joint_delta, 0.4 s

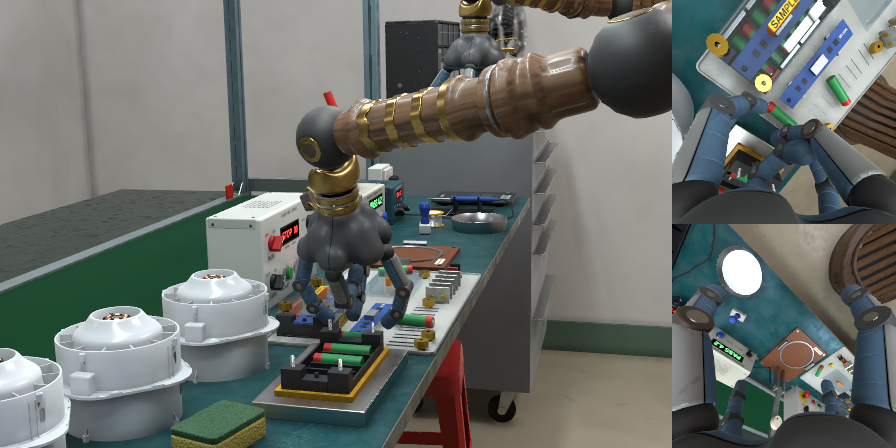R joints 64 89 -84 112 91 -96 -42, 621 -348 275, 0 0 -100, 0 100 0, 195, tips 0 -110 179, 109 0 179, 0 109 179, -109 0 179. L joints 69 77 -101 90 96 -72 108, 658 409 52, -1 -34 -94, -2 -94 34, 0, tips 0 -13 160, 45 0 179, 0 24 112, -45 0 179. Torso joints 290. Base. Camera 272 1627 426, 32 -93 -18, -95 -32 -3

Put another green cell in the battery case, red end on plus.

Rt500500500m500500500 L496490495492491506497500t500496495i500500500m500501502r500500501 B500500500
